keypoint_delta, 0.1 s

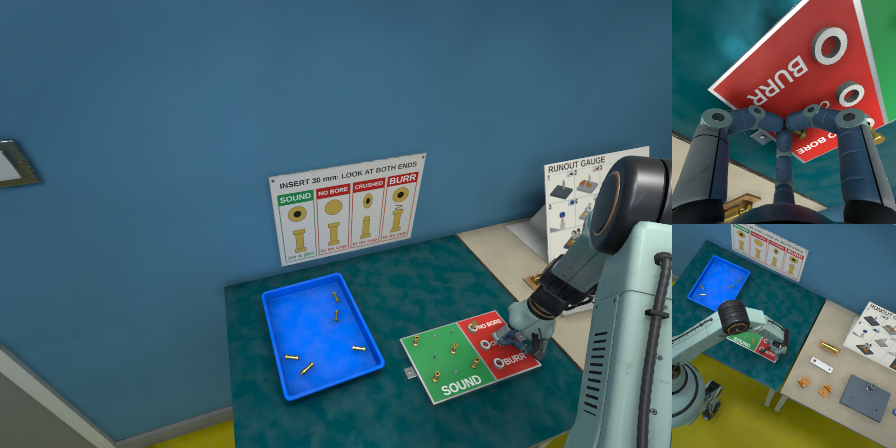R 421 723 442, -8 99 9, -65 -11 75, 5, tips 0 -10 129, 9 5 131, -10 6 131. Base. Camera 732, 0 63 78, 100 0 0

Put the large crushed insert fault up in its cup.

R500500501496499504503501496t500501501i496498498m504498498
